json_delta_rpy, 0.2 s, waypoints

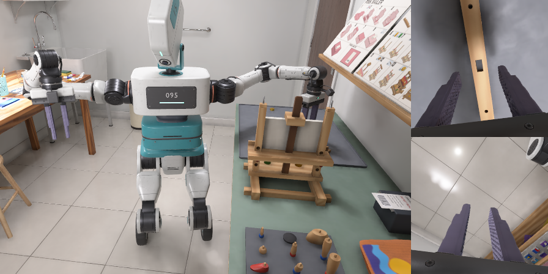R 313 -393 926, 13 3 -99, -26 97 0, 30. L 102 636 837, 0 0 -100, 52 -85 0, 60. Base. Camera 1283 -8 1379, -89 12 -44, 12 99 3

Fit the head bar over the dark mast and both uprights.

{"right": {"position": {"x": 0.0, "y": 0.0, "z": -0.8}}, "left": {"position": {"x": 0.0, "y": 0.0, "z": -6.0}, "rotation": {"roll": 0.0, "pitch": -0.1, "yaw": 0.0}}}
